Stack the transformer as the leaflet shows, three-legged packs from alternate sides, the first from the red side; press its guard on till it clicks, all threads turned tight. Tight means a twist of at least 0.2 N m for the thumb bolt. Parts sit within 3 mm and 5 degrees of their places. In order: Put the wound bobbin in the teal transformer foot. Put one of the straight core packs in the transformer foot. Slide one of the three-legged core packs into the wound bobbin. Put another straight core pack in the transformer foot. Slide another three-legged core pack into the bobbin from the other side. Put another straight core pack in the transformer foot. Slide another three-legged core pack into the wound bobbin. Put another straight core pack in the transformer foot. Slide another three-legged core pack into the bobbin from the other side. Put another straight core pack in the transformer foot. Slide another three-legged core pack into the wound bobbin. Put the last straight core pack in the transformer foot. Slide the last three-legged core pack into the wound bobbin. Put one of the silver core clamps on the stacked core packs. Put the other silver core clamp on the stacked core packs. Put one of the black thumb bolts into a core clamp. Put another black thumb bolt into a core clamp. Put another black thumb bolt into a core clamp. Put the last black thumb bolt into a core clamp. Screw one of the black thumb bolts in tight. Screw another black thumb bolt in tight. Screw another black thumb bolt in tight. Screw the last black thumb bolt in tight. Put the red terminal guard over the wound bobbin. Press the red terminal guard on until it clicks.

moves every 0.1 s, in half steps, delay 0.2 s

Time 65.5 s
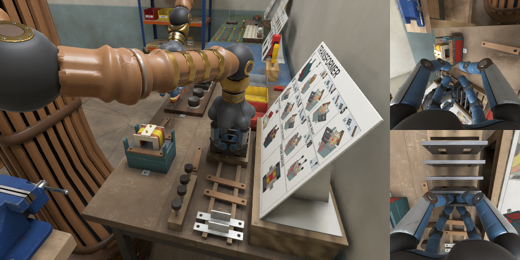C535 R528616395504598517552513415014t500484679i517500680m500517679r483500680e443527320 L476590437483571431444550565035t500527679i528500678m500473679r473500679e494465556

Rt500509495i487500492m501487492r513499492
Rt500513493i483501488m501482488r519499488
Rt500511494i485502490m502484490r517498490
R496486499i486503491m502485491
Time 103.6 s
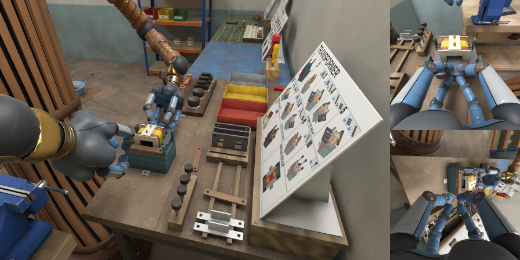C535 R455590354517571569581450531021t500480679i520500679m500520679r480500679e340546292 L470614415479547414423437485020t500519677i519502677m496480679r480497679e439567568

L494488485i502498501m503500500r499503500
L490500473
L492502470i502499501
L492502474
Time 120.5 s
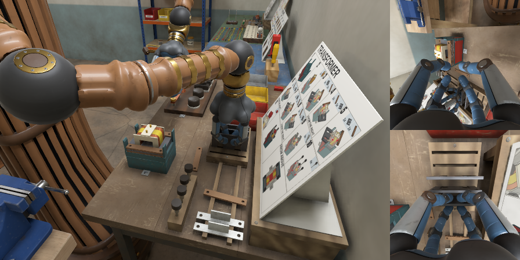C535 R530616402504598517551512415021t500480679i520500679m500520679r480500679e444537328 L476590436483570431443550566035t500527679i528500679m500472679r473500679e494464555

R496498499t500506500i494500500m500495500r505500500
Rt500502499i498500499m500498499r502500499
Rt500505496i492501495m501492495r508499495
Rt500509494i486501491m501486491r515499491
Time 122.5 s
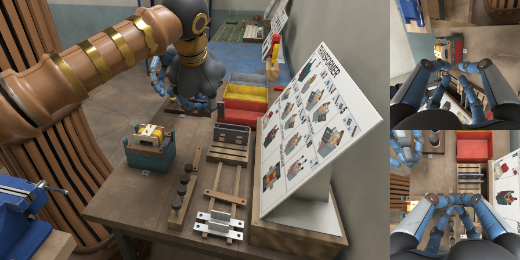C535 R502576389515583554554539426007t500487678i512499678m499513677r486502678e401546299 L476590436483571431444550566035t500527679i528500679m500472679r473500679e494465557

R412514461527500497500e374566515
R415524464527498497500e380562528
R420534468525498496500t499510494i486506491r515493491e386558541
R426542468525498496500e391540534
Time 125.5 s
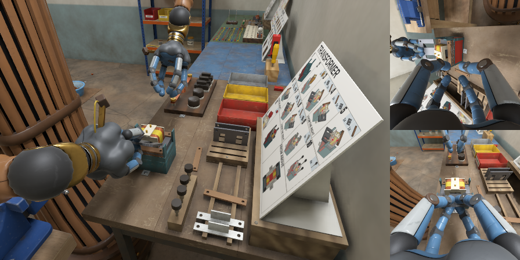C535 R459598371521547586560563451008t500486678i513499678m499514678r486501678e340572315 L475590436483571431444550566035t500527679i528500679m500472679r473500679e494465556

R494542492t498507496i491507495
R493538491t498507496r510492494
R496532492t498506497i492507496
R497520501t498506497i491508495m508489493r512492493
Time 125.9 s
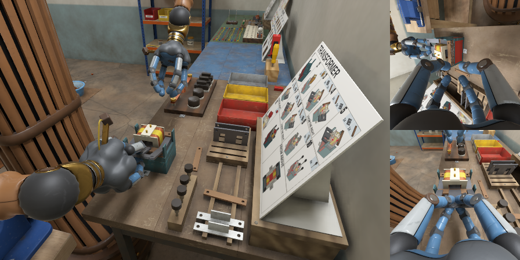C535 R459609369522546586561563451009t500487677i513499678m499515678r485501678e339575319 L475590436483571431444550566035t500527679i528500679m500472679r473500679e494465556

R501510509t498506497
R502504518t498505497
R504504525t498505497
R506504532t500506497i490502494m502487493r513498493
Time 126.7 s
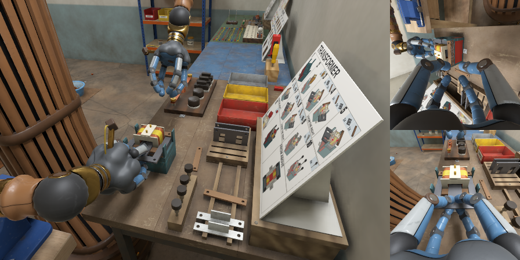C535 R460612375522545586561563452010t500487677i513497677m496516679r484503679e341577321 L475590436483571431444550566035t500527679i528500679m500472679r473500679e494465556

R500502511
hold
hold
hold
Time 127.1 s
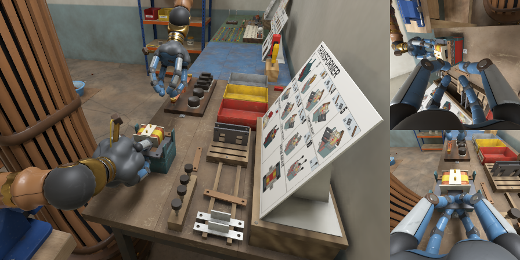C535 R461612379521546586561563451011t500486678i513497677m496517679r483503680e342578322 L475590436483571431444550566035t500527679i528500679m500472679r473500679e494465556

Rt500504498i494502497m502493496r508498496
Rt500501500i499500500m500499500r501500500
Rt500499500i501500500m500501500r499500500
Rt500498500i502500500m500501500r499500500
Rt500497500i503500500m500502499r498500499
Rt500497500i503500500m500503500r497500500
Rt500497500i503500500r497500500
Rt500497500
R497498497
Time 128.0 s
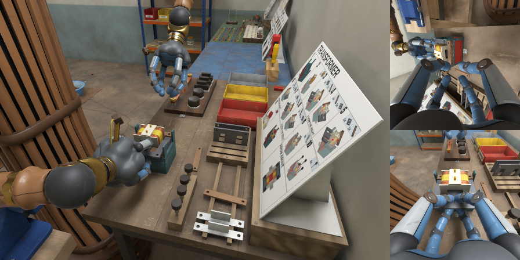C535 R461613380521547586560563451015t500484677i516497677m496518679r481503679e342578322 L475590436483571431444550566035t500527679i528500679m500472679r473500679e494465556

R494496485
R492492474i500501500m501501499r499499499
R490484469t500500501i501502501m503501500r500498500
R489478471t500499501i502502501r500498500
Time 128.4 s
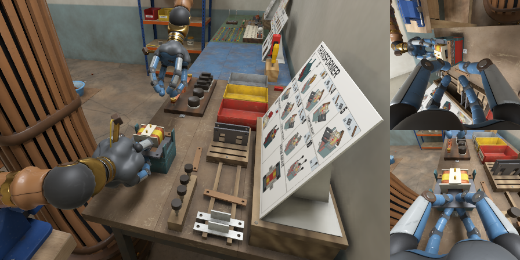C535 R461612377521547586560563451020t500481677i518497677m496520679r479503680e341577321 L475590436483571431444550566035t500527679i528500679m500472679r473500679e494465556

R493478483i502502501m503500500r500498500
R498484499i502501501
R502492518m501500500
R505498529
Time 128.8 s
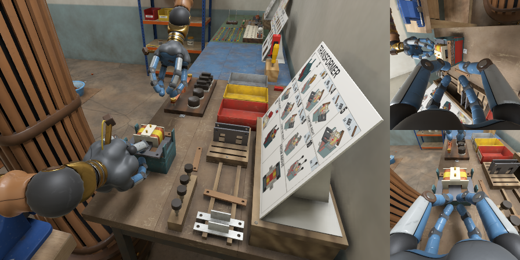C535 R459609372522547586560562450021t500480678i519499678m499521679r479501679e340575319 L475590436483571431444550566035t500527679i528500679m500472679r473500679e494465556

R507502534
R506502532e510504501
R502502524
R501502515t500499500
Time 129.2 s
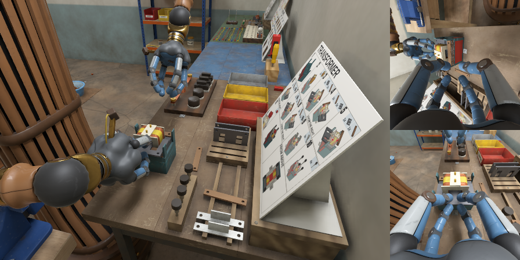C535 R461608377521547586560563451021t500480678i520499679m500520679r480500679e341576320 L475590436483571431444550566035t500527679i528500679m500472679r473500679e494465556

hold
hold
Rr499499500
hold
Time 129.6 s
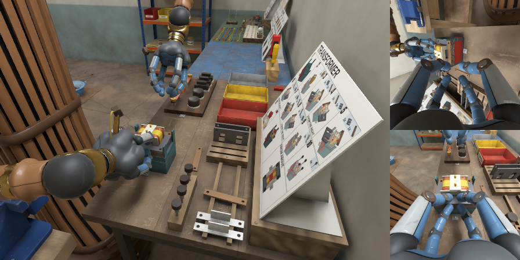C535 R462609381521547586560563451022t500479678i520499679m500520679r479500678e342577320 L475590436483571431444550566035t500527679i528500679m500472679r473500679e494465556

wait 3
Rr500501500 L496502501
Rm500501500 L496506501
L494508498
Rm500502501 L494508498502498501500e491542526
Rm500500501 L494508498503498499500e485554537
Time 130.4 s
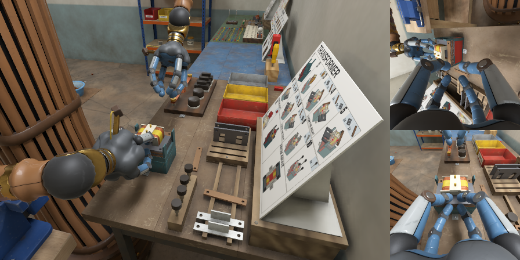C535 R462609381521547586560563451022t500479678i520499679m500520679r479500679e342577320 L475591436483571431444550566035t500527679i528500679m500472679r473500679e494468557

L492508499e483556536
L492508497e482558534
L494508498502498501500e476566538
L496504499e472566537
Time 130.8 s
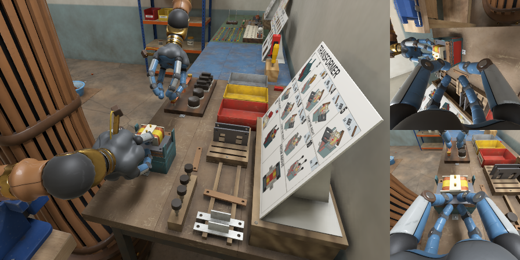C535 R462608381521547586560562451022t500479678i520499679m500521679r479500678e342577320 L474593436484572432443550566035t500527679i528500679m500472679r473500679e491477564

Rm500500499 L496502499e467570539
L496498499e462576536
L498494499e461570533
L500492500e460568529
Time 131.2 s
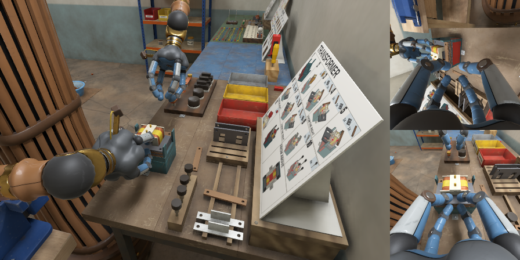C535 R462609381521547586560562450022t500479678i520499679m500520679r479500678e342577320 L474595435484572433443549566035t500527679i528500679m500472679r473500679e481496575

L500492500e460568524
L502490501498502499500e461562520
Rr500500501 L501490503497502501500e462556517
L501490503e465552515
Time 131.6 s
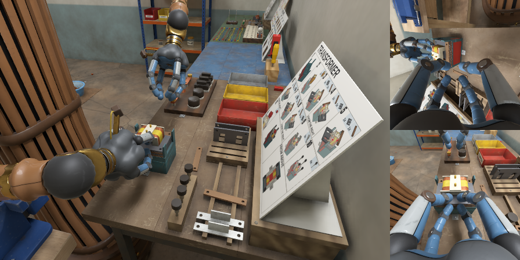C535 R462608381521547586560563451022t500479678i520499679m500520678r479500678e342577320 L474593435484572433443549566035t500527679i528500679m500472679r473500679e474507580

L501490503498500499500e471542509
L501492503e479532505
L501494503e483524505
Rr499500500 Le492516499
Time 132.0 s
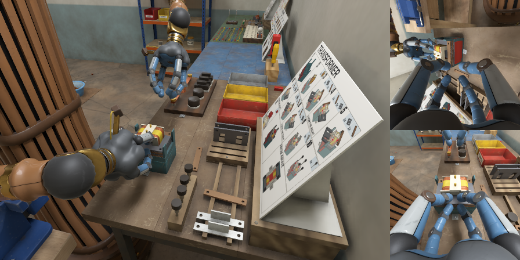C535 R462609381521547586560563451022t500479678i520499679m500520678r480500679e342577320 L475591436483571432443550566035t500527679i528500679m500472679r473500679e465520584

hold
hold
hold
L497498501
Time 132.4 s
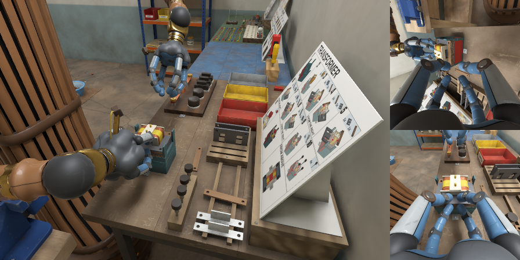C535 R462609381521547586560563451022t500479678i520499679m500520678r480500679e342577320 L475590436483571432443550566035t500527679i528500679m500472679r473500679e464522584

Rr499500501
L499498504
Rr498500501
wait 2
R494486481
R492472461499498497500t500497501i504501500m500504501r495500501
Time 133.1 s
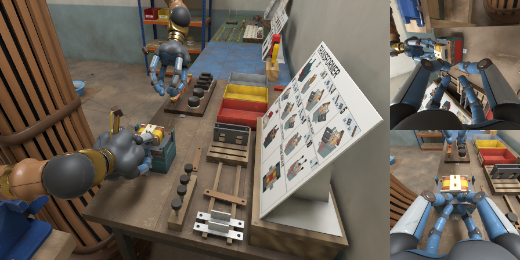C535 R462608381521547586560563451022t500479678i520499679m500520678r480500679e342577320 L476590437483571432443550566035t500527679i528500679m500472679r473500679e464521585

R505468455490494492500t500493500i508501500m500507500r493500500
R523468459481488487500m500507500
R538472471477484486500t500496500
R544480483476484485500
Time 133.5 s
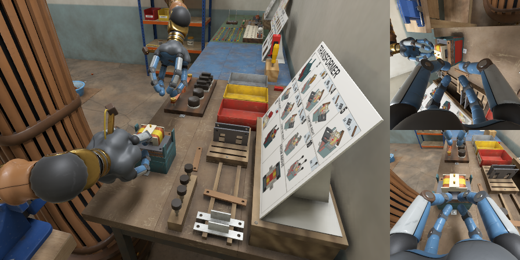C535 R462604374521549584563559450028t500476679i523500679m500523679r475500679e343574317 L475590437483571432443550565035t500527679i528500679m500472679r473500679e464521585

R544484488474482483500
R544484488474482483500
R544486488474482483500
R546488489474482483500
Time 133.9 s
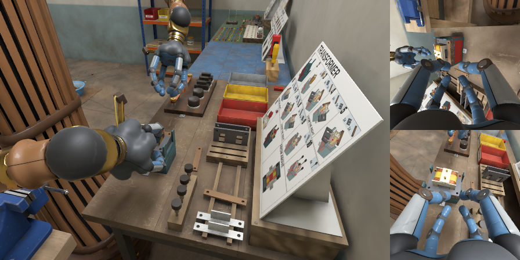C535 R471600369516562577576542450036t500472679i528500679m500528679r472500679e356567307 L476590437483571432443550566035t500527679i528500679m500472679r473500679e464521585

R547490487476480485500e567458466
R547490487476480485500e570454469
R547492487475478487500
R544496488475478487500
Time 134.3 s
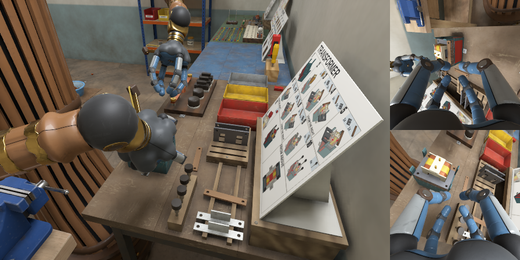C535 R482598366513574566587523457037t500472679i528500679m500528679r472500679e371559299 L475590437483571432443550566035t500527679i528500679m500472679r473500679e464521585

R546498489477478488500
R546500489476478490500
R544504490475476491500
R542508489475474491500e567456496
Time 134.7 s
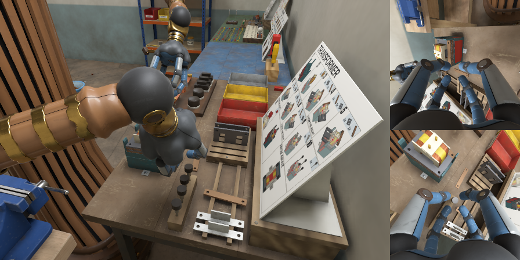C535 R494597362510585552596506472037t500472679i528500679m500528679r472500679e390547295 L476590437483571432443550566035t500527679i528500679m500472679r473500679e464521585

R540512489477474492500e564458499
R537516490477474492500
R537520492477474494500
R537524492476474496500
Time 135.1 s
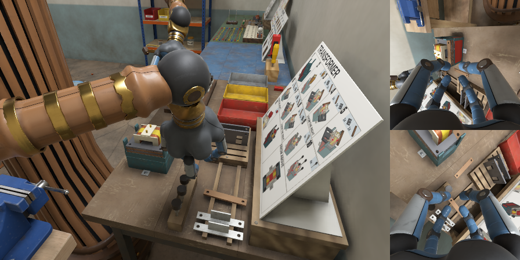C535 R503600359506592539599498490037t500472679i528500679m500528679r472500679e400540295 L476590437483571432443550566035t500527679i528500679m500472679r473500679e464521585

R534528493478474497500r501500500
R532530492478472497500
R530534493477472498500
R530534493477474498500e557474526
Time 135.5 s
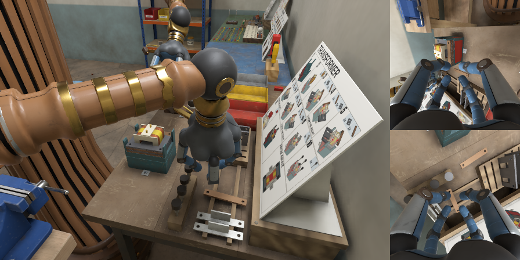C535 R512607357502597523599495514037t500472679i528500679m500528679r472500679e416533299 L476590437483571432443550566035t500527679i528500679m500472679r473500679e464521585

R530534493478474497500
R528530493480474497500
R519522494485480499500
R512514496490488499500
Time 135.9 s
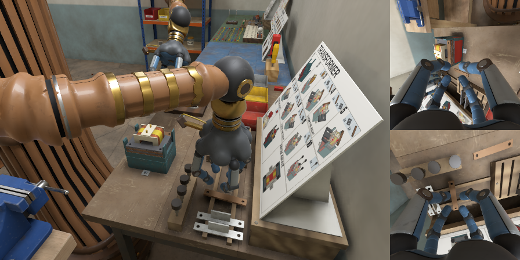C535 R518614355500600508594497533037t500472679i528500679m500528679r472500679e425529303 L476590437483571432443550566035t500527679i528500679m500472679r473500679e463521585

hold
hold
hold
hold
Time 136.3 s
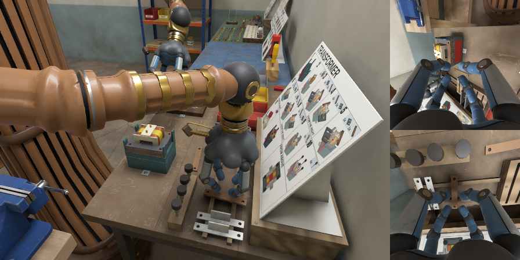C535 R522618354500600500590500543037t500472679i528500679m500528679r472500679e430528307 L476590437483571431443550565035t500527679i528500679m500472679r473500679e463521585

hold
hold
R498516499
R496534499
R496538499
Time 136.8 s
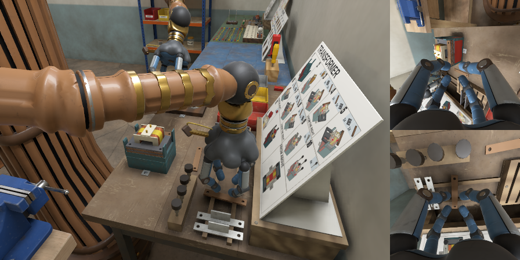C535 R522617354500600500590500543037t500472679i528500679m500528679r472500679e430528307 L476590437483571431443550565035t500527679i528500679m500472679r473500679e463521585

R498532499
R496526499
R496522499
Re508500507
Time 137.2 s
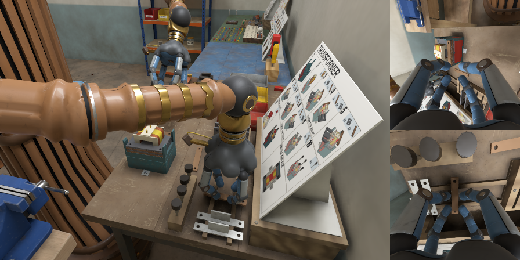C535 R522626353500600500590500543037t500472679i528500679m500528679r472500679e430533309 L476590437483571432443550565035t500527679i528500679m500472679r473500679e463521585

R497502501
hold
R496498499500498500500
Rt500503500i497500500m500498500r504500500
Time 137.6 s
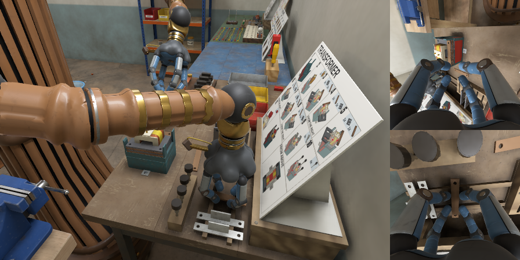C535 R522628354500600500590500543037t500472679i528500679m500528679r472500679e430533310 L476590437483571432443550566035t500527679i528500679m500472679r473500679e463521585

R498498499t500505500i495500500m500496500r506500500
Rt500505500m500496500
Rt500505500i495500500m500495500r506500499
Rt500505500i495500500m500495500r501500499
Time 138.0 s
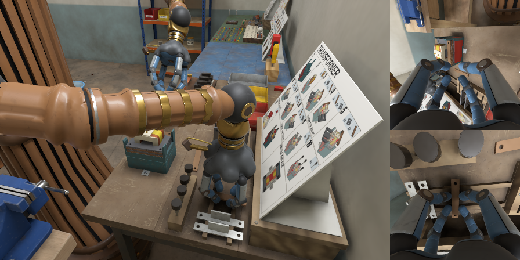C535 R522628353500600500590500544033t500475679i526500679m500527679r475500679e430533309 L476590437483571431443550565035t500527679i528500679m500472679r473500679e463521585

Rt500501500i500499500m500495500
Rt500502498i496499498m500497498r505500498
Rt500507496i490499495m500492495r511500496
Rt500506497i492500496m499494496r509500497
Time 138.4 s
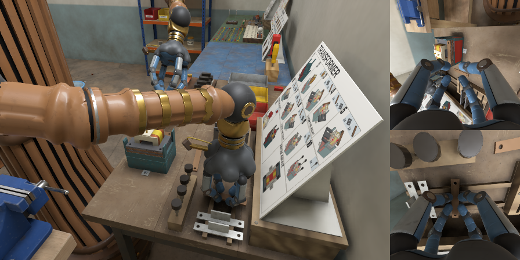C535 R522628354500600500590500544024t500478679i523500679m501522679r478500679e430533310 L476590437483571431443550565035t500527679i528500679m500472679r473500679e463521585

R496490499t500503499i494500497m499495498
R498478499t500504499i494499497m498495498
R498472499t500502499i495498498m498496498
R497474501m498496498r505502498
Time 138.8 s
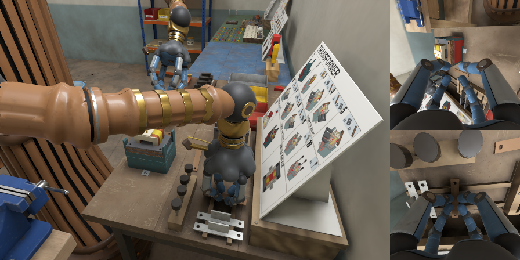C535 R522627353500600500590500543020t500481678i520502678m502521678r482498678e430532309 L476590437483571431443550565035t500527679i528500679m500472679r473500679e463521585

R498484499t500503499i495498498m498495498
Ri494498497r506503497
Rt500504498i493498497m498494497r507503496
hold
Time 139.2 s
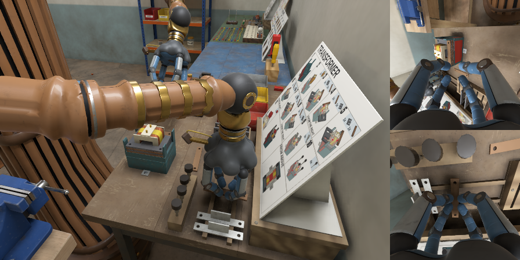C535 R522623354500600500590500544019t500481678i520502678m502520678r482497678e430531308 L476590437483571431443550565035t500527679i528500679m500472679r473500679e463521585

hold
hold
hold
R496496499
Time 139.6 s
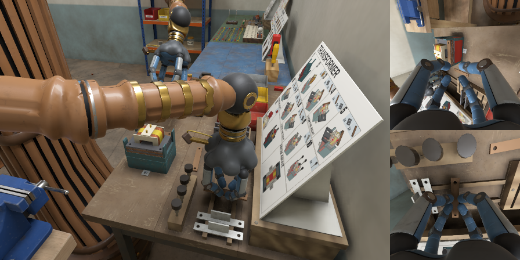C535 R522623354500600500590500544019t500482678i520503678m503520678r482497678e430531308 L476590437483571431443550565035t500527679i528500679m500472679r473500679e463521585

hold
R497498497
hold
hold
R490472503505500498500
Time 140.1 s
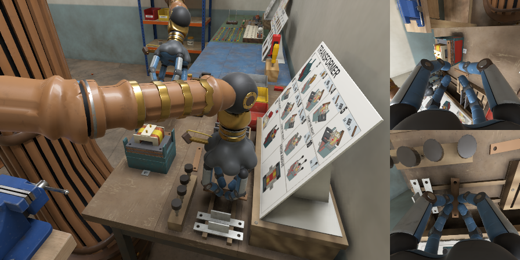C535 R522623353500600500590500544019t500482678i520503678m503520678r482497678e430531308 L476590437483571431443550565035t500527679i528500679m500472679r473500679e463521585

R481444506510500497500e481484474
R472420507514500496500e472478465
R469406510518498496500e464480462
R467398510519496494500e462480463
